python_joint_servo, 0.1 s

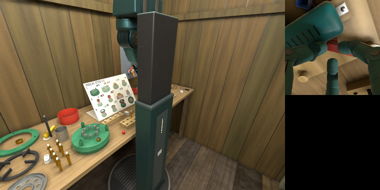R joints 87 28 74 19 -67 151, 140 -513 859, 0 0 -100, -50 86 0, 21, tips 0 -18 152, 16 9 152, -18 10 152. Torso joints 721. Base. Camera -479 551 1352, 58 -71 -40, -77 -64 1
arm.servo_j([1.518, 0.484, 1.299, 0.328, -1.162, 2.633])
arm.gripper.move(0.021)
arm.move_thumb(0.000, -0.018, 0.152)
arm.move_index(0.016, 0.009, 0.152)
arm.move_middle(-0.018, 0.010, 0.152)
torso.move(0.721)
base.move(0.000, 0.000, 0.000)

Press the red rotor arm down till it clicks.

arm.servo_j([1.518, 0.484, 1.300, 0.327, -1.163, 2.634])
arm.gripper.move(0.015)
arm.move_thumb(0.000, -0.015, 0.152)
arm.move_index(0.012, 0.007, 0.152)
arm.move_middle(-0.015, 0.008, 0.152)
